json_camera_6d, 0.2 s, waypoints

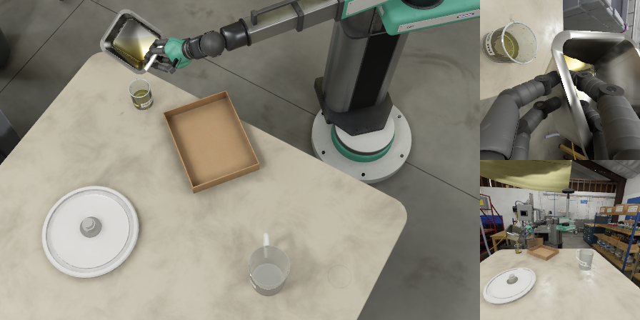R -273 -317 1959, -79 7 61, -52 -62 -60, 0, tips 19 -4 145, 18 9 147, -18 9 146, -18 -6 145. Camera 2738, -1 -43 -90
{"arm": {"position": [-0.273, -0.317, 1.959], "rotation": [-0.330, 0.784, -0.526, -0.515, -0.616, -0.596], "gripper": 0.000, "thumb": [0.019, -0.004, 0.145], "index": [0.018, 0.009, 0.147], "middle": [-0.018, 0.009, 0.146], "ring": [-0.018, -0.006, 0.145]}}

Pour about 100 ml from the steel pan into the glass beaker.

{"arm": {"position": [-0.183, -0.228, 1.914], "rotation": [-0.203, 0.773, -0.601, -0.565, -0.594, -0.573], "gripper": 0.000, "thumb": [0.019, 0.014, 0.135], "index": [0.018, -0.020, 0.129], "middle": [-0.018, -0.018, 0.131], "ring": [-0.018, 0.019, 0.131]}}
